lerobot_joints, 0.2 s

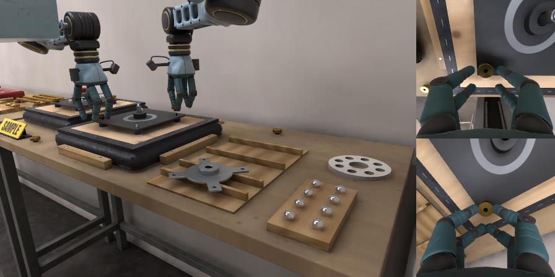R joints 68 36 -84 103 71 -87 7, 441 -106 98, 0 1 -100, 50 86 1, 19, tips 19 -17 130, 19 18 131, -19 6 127, -19 -6 127. L joints 60 31 -91 131 -121 94 10, 262 48 89, 0 0 -100, 0 -100 0, 36, tips 18 26 131, 19 -26 131, -19 -26 131, -19 26 131. Torso joints 739. Base. Camera -182 -669 255, 76 58 -30, 60 -80 -3
{"right_j1.pos": 68.0, "right_j2.pos": 36.0, "right_j3.pos": -83.5, "right_j4.pos": 103.2, "right_j5.pos": 71.0, "right_j6.pos": -87.1, "right_j7.pos": 6.8, "right_grip.pos": 17, "right_thumb_x.pos": 18.9, "right_thumb_y.pos": -17.3, "right_thumb_z.pos": 130.2, "right_index_x.pos": 18.6, "right_index_y.pos": 17.6, "right_index_z.pos": 130.7, "right_middle_x.pos": -18.6, "right_middle_y.pos": 6.4, "right_middle_z.pos": 126.8, "right_ring_x.pos": -18.6, "right_ring_y.pos": -6.5, "right_ring_z.pos": 126.8, "left_j1.pos": 59.8, "left_j2.pos": 30.7, "left_j3.pos": -91.5, "left_j4.pos": 131.3, "left_j5.pos": -121.1, "left_j6.pos": 94.5, "left_j7.pos": 9.7, "left_grip.pos": 32, "left_thumb_x.pos": 18.5, "left_thumb_y.pos": 25.8, "left_thumb_z.pos": 131.2, "left_index_x.pos": 18.6, "left_index_y.pos": -26.0, "left_index_z.pos": 131.2, "left_middle_x.pos": -18.6, "left_middle_y.pos": -25.6, "left_middle_z.pos": 131.1, "left_ring_x.pos": -18.6, "left_ring_y.pos": 25.8, "left_ring_z.pos": 131.1, "t1.pos": 739.4, "forward.pos": 0.0, "left.pos": 0.0, "turn_left.pos": 0.0}

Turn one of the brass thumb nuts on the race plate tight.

{"right_j1.pos": 67.9, "right_j2.pos": 36.1, "right_j3.pos": -83.7, "right_j4.pos": 103.1, "right_j5.pos": 70.8, "right_j6.pos": -87.2, "right_j7.pos": 6.7, "right_grip.pos": 3, "right_thumb_x.pos": 18.9, "right_thumb_y.pos": -8.7, "right_thumb_z.pos": 126.9, "right_index_x.pos": 18.6, "right_index_y.pos": 1.4, "right_index_z.pos": 124.6, "right_middle_x.pos": -18.6, "right_middle_y.pos": 3.2, "right_middle_z.pos": 124.9, "right_ring_x.pos": -18.6, "right_ring_y.pos": -3.3, "right_ring_z.pos": 124.9, "left_j1.pos": 59.8, "left_j2.pos": 30.7, "left_j3.pos": -91.5, "left_j4.pos": 131.3, "left_j5.pos": -121.1, "left_j6.pos": 94.5, "left_j7.pos": 9.7, "left_grip.pos": 32, "left_thumb_x.pos": 18.5, "left_thumb_y.pos": 25.7, "left_thumb_z.pos": 131.2, "left_index_x.pos": 18.6, "left_index_y.pos": -25.6, "left_index_z.pos": 131.1, "left_middle_x.pos": -18.6, "left_middle_y.pos": -25.9, "left_middle_z.pos": 131.4, "left_ring_x.pos": -18.6, "left_ring_y.pos": 25.4, "left_ring_z.pos": 130.5, "t1.pos": 739.4, "forward.pos": 0.0, "left.pos": -0.1, "turn_left.pos": 0.0}
